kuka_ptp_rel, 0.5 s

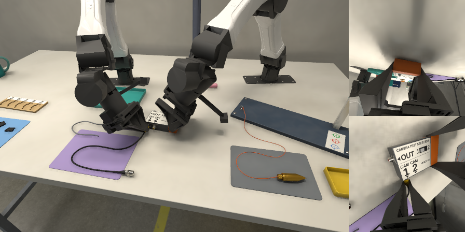R joints 7 15 118 30 64 29, 385 -168 820, 22 46 -86, 25 82 51, 10. L joints 44 36 84 40 56 -56, 360 -75 819, -18 -60 -78, 96 -28 -1, 60. Camera 832 -48 1219, -78 -5 -62, -4 100 -4

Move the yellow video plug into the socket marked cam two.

R: PTP_REL {A1 -2.33, A2 1.01, A3 -5.28, A4 -12.25, A5 4.61, A6 -2.65}
R: GRIP(0.0)
L: PTP_REL {A1 0.34, A2 -0.03, A3 -0.11, A4 2.59, A5 -1.00, A6 -1.33}
L: GRIP(49.6)
